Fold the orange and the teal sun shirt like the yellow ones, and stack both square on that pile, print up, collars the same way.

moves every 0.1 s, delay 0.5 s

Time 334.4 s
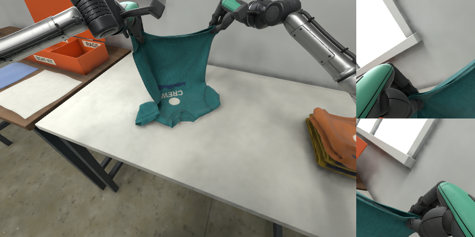C548 R530546400463578550468439573000t516539625i522553626m504548626r487547621l473549610e592549287 L470546378511585552506551414000t514459625i517447626m503451626r487453622l472451609e400537280 E496536

R494527514 L494525514498498500500
R496527511501501500500 L495526510498499500500
R498523508 L497524507498499500500
R498522505 L498522505
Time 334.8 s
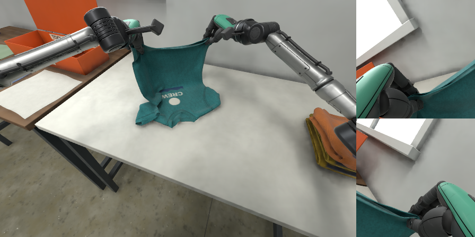C548 R528558406463577552470437572000t516539625i522553626m504548626r487547621l473549610e586553289 L467558384509587549508549413000t514459625i517447626m503451626r487453622l472451609e403540281 E496536

R499523505 L498522505499498500500
R498524506 L497523505
R498522507 L497523506498499500500e505505502
R498523506 L497523506498499499500e506504502
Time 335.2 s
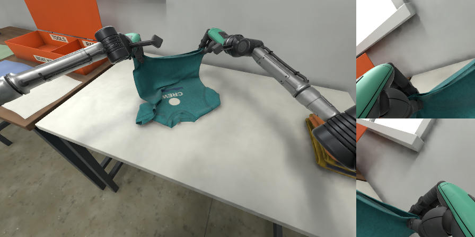C548 R526570412463576553472436571000t516539625i522553626m504548626r487547621l473549610e580556291 L465570389508588546510545411000t514459625i517447626m503451626r487453622l472451609e406544282 E496536

R499521505 L498520505499499499500
R499512503 L499512502
R500505501 L499504500
hold
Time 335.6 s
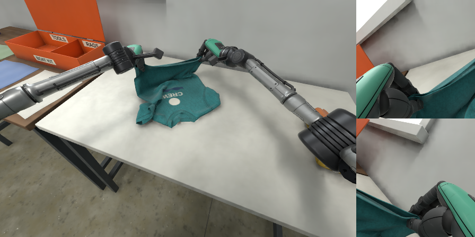C548 R525580414463576554472436571000t516539625i522553626m504548626r487547621l473549610e574560292 L464580391507589545512544411000t514459625i517447626m503451626r487453622l472451609e408548283 E496536

hold
hold
hold
hold
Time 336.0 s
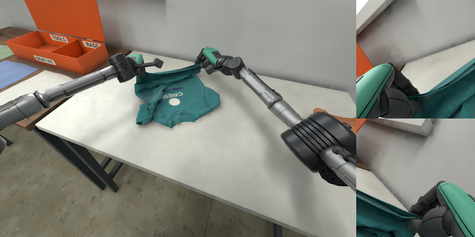C548 R524588416463576554471436571000t516539625i522553626m504548626r487547621l473549610e568562292 L463587393508590543513542410000t514459625i517447626m503451626r487453622l472451609e410550283 E496536

B502501500
B507503500
B513507500
B519511500
B525514500
B529516501
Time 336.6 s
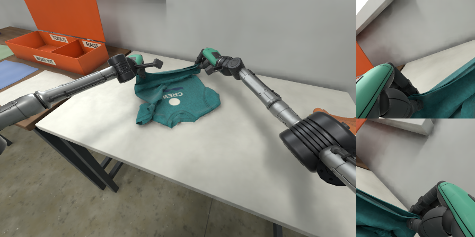C548 R524588416463576554471436571000t516539625i522553626m504548626r487547621l473549610e568562293 L463587393508590543513542410000t514459625i517447626m503451626r487453622l472451609e409550283 E496536

B531516501
B531516500
B529516500
B525514500
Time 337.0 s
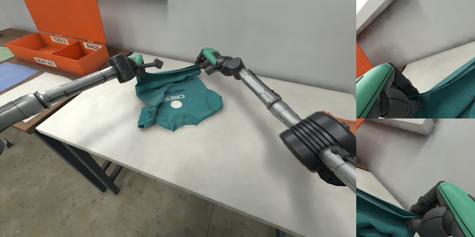C547 R524587416463576554472436571000t516539625i522553626m504548626r487547621l473549610e567562294 L463587393508590543513542410000t514459625i517447626m503451626r487453622l472451609e408550285 E496536

B520511500
B514508500
B508504500
hold
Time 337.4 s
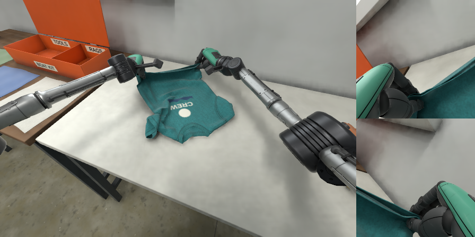C548 R524588416463576554471436571000t516539625i522553626m504548626r487547621l473549610e567562293 L463587393508590543513542410000t514459625i517447626m503451626r487453622l472451609e409550284 E496536

hold
hold
hold
hold
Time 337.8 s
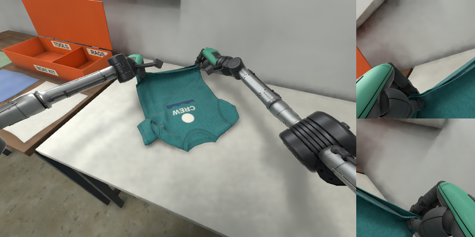C548 R524588416464576553471436571000t516539625i522553626m504548626r487547621l473549610e568561292 L463588393508590543513542410000t514459625i517447626m503451626r487453622l472451609e410550283 E496536

hold
hold
hold
hold
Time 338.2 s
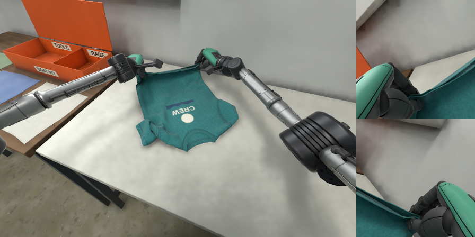C547 R524587416463576554471436571000t516539625i522553626m504548626r487547621l473549610e568562292 L463587393508590543513542410000t514459625i517447626m503451626r487453622l472451609e409550283 E496536

R497502501501501500500 L498503503498499500500
R495505501502503501500 L495506505496498500500
R494507501502503501500 L495507506495498500500
R494506502502503500500 L494506506495498500500
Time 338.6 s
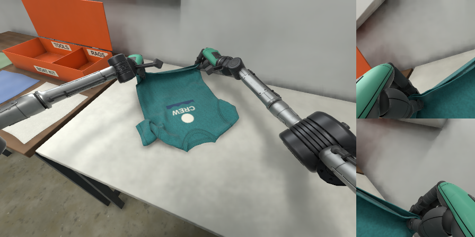C548 R524588416463576554471436571000t516539625i522553626m504548626r487547621l473549610e568562292 L463587393508590543513542410000t514459625i517447626m503451626r487453622l472451609e410550283 E496536

R494506502501503500500 L494506507495498500500
R494507501501504501500 L495506507495497500500
R493506501502504501500 L495506506495497500500
R494506502502503500500 L495506506495498500500
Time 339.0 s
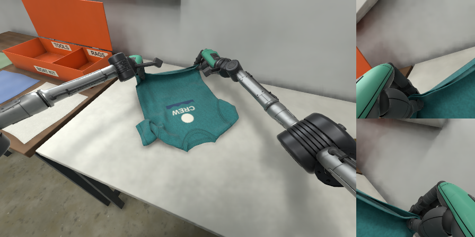C548 R523589417464575556474434571000t516539625i522553626m504548626r487547621l473549610e566563292 L462590395507592539515538409000t514459625i517447626m503451626r487453622l472451609e412549284 E496536

R495506502502503500500 L494506506495498500500
R494506502502503501500 L495506506495498500500
L497504503
R499501500
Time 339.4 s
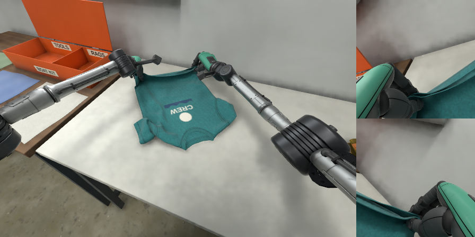C548 R520592418467573560478432571000t516539625i522553626m504548626r487547621l473549610e564564292 L459593398506595532519530407000t514459625i517447626m503451626r487453622l472451609e416549287 E496536

hold
L500499500
hold
hold
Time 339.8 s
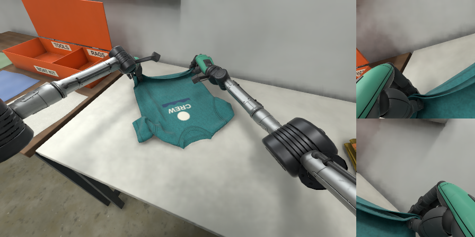C548 R518595419468571562481431570000t516539625i522553626m504548626r487547621l473549610e559566292 L457596400505597526521524405000t514459625i517447626m503451626r487453622l472451609e420548288 E496536

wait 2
R499499500 L500499500
R498498501t501515493i499492496m500501498r500507501l499505500 L499499501t503485494i504509497m501500499r500494501l499494501
R498498501t500496499i500508500m500515501r499518502l497519501 L499498502t501505499i503494500m501488500r500483501l498487501
R498498501t499483499i499517500m500519500r500524501l499525500 L499498502t500519500i503482499m501478500r499476500l500475500
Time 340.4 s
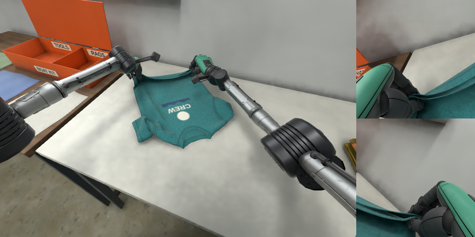C548 R518595419468571563481431570000t516539625i522553626m504548626r487547621l473549610e559566292 L457595400505596526521524405000t514459625i517447626m503451626r487453622l472451609e421548288 E496536

Rt499479500i499519499m500522500r500516500l500519500 L499498502t499522500i501481499r500480500l501481499
R499498501r501508498 Li501484499m500486500r501489499
R498497501t500493500m500507500r501505499l501504499 L500498501t500507500i500494500r501495499l501495499
R498497501500501500500i500502500 L499498502500499500500i500499500
R499498500 L499498502r500499500
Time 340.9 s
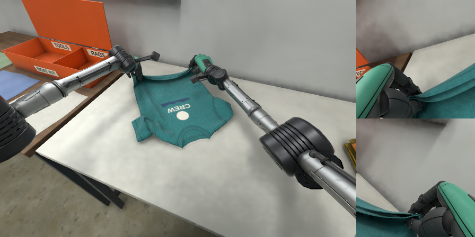C548 R517594419468571563481431570008t516536624i521559626m504560626r487562623l470564611e558565292 L457595401505596526521524405007t515463624i520442626m504441625r487438623l470438610e421548289 E496536

R499498500 L499498502
R498498501 L500498502
R497498501 L499498502
R498498500
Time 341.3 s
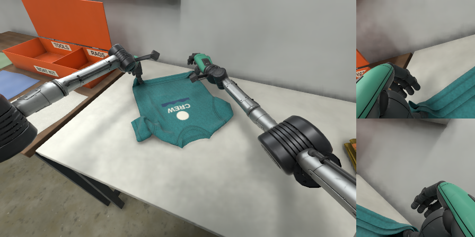C548 R517593420469571563482431570038t515520624i521573625m504574625r488572622l472575609e557564293 L456595401505597526522524405038t515480625i521427625m504427625r487427621l472425609e422548289 E496536

R499498500 L500498501
R499495499e502501499 L500495501500501500500
R499491498e505504498 L500492501500502500500
R499490497500501500500e506506497 L499490500500503500500
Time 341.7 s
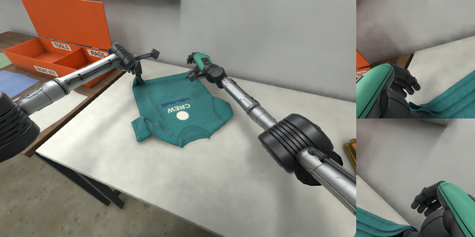C548 R516593420469571563482431570038t515520624i521573625m504574625r488573622l472575609e557564293 L456594402505597526522524405038t515480625i521427626m504427625r487426622l472424609e423547289 E496536

R500490497e503507496 L500490499500503500500
R499487496500502500500e499510494 L500488500500504500500
R499483495499502500500e496513493 L499485500500505500500
R501481494499503499500e495513493 L499481500500505500500
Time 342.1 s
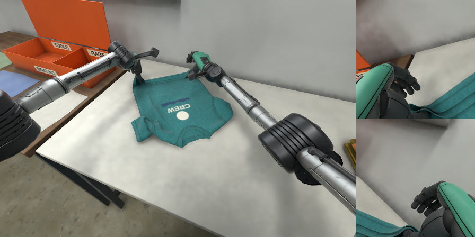C548 R515591420469571563482431570038t515520624i521573625m504574625r488573622l472575609e558564293 L456592403505597526521524405038t515480625i521427626m504427625r487426622l472424609e423546289 E496536

R501479494499503499500e495510494 L499480500500506500500
R500478494e495507495 L500479500500506500500
R500479494500502500500e498505497 L500480500500506500500
R499480494499503500500e500503498 L500479501500506500500
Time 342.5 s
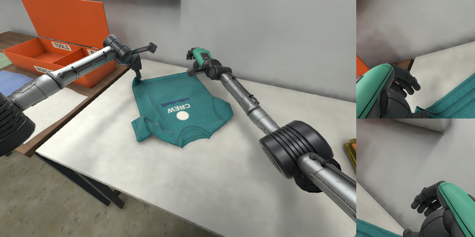C548 R515585418470572563484431571038t515520624i521573625m504574625r488573622l472575609e558568290 L456587403507597525515524404038t515480625i521427626m504427625r487426622l472424609e421544289 E496536

R500479494499503499500e501501500 L499480501500506500500
R500484495e502500500 L499484500500505500500
R500492498500501500500e501499500
L500498500
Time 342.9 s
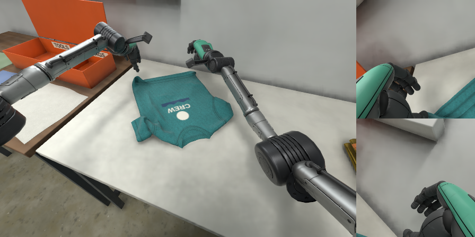C548 R515576416473573563486432572038t515520624i521573625m504574625r488573622l472575609e556572288 L456579403509597525506524403038t515480625i521427626m504427625r487426622l472424609e420541289 E496536

hold
hold
hold
hold
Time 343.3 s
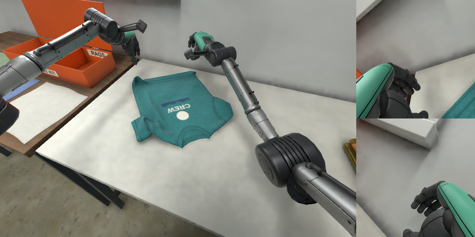C548 R515570414476573563488433573038t515520624i521573625m504574625r488573622l472575609e557572288 L456572404510597524500524403038t515480625i521427626m504427625r487426622l472424609e419539290 E496536

R499499499
R499499499
R499499499
hold
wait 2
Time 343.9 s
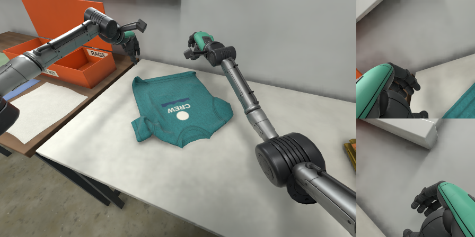C548 R515570414476573563488433573038t515520624i521573625m504574625r488573622l472575609e557572288 L456572404510597524500524403038t515480625i521427626m504427625r487426622l472424609e419539290 E496536

L499500499
L498500499 B500501498
L497500499500499500500 B500502497
L496499499 B500502495
L494499498500499500500 B499502494
L494499498500498500500 B499503493
L493499498 B499504492
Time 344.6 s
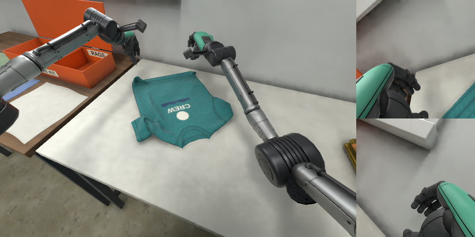C548 R515570414476573563488433573038t515520624i521573625m504574625r488573622l472575609e556572288 L455572404510597524500524403038t515480625i521427626m504427625r487426622l472424609e419539289 E496536

L491500498500498500500 B499504491
L489501497500498500500 B499505490
L489499497500498500500 B499505488
L488499497500497500500 B499505486
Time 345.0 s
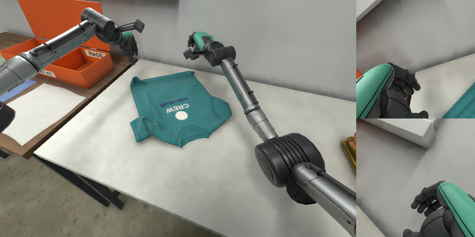C548 R514570414475573563488433573038t515520624i521573625m504574625r488573622l472575609e556572288 L453572403510597524502524403038t515480625i521427626m504427625r487426622l472424609e417539289 E496536

L488499496500497500500 B499506486
L488499496500497500500e490496496 B499507485
L484500496500497500500e489497495 B499507484
L484500495500497500500 B499508483
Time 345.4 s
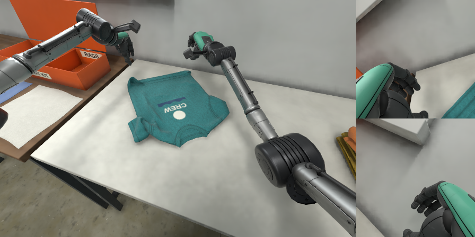C548 R515570414476573563488433573038t515520624i521573625m504574625r488573622l472575609e557572288 L449572402509596525505524403038t515480625i521427626m504427625r487426622l472424609e414539288 E496536

L484500494500496500500 B498508482
L484499494500496500500 B498508481
L483499493500496500500 B498508480
L482499493500496500500 B498509479
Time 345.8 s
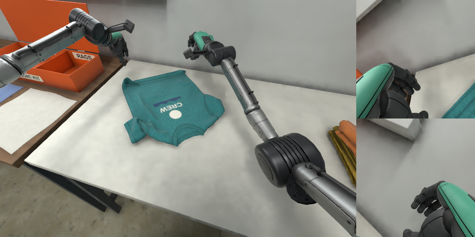C548 R515570414476573563488433573038t515520624i521573625m504574625r488573622l472575609e557572288 L443572401508596525509525403038t515480625i521427626m504427625r487426622l472424609e410538286 E496536

L481500493500496500500 B498510479
L481500492500496500500 B499510478
L480500491499496500500 B498510477
L481500491499495500500 B498510477
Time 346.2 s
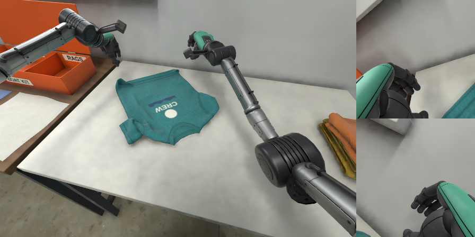C548 R515570414475573563488433573038t515520624i521573625m504574625r488573622l472575609e556572288 L436572398506596526515525404038t515480625i521427626m504427625r487426622l472424609e405539283 E496536

L481500490500495500500 B498510477
L480499490500496500500 B498510476
L479500490500496500500e487497489 B498511476
L480499489500495500500 B498511476
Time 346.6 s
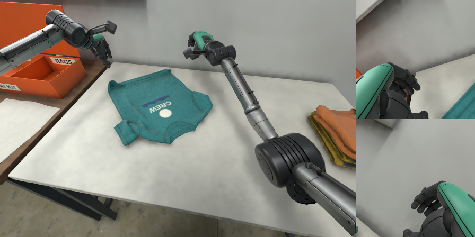C548 R515570414476573563488433573038t515520624i521573625m504574625r488573622l472575609e557572288 L427572395505596526521524405038t515480625i521427626m504427625r487426622l472424609e400539279 E496536

L480500488500495500500 B498511475
L480500488500495500500 B498511475
L480499488500495500500 B498511475
L481500487499495500500 B498511475
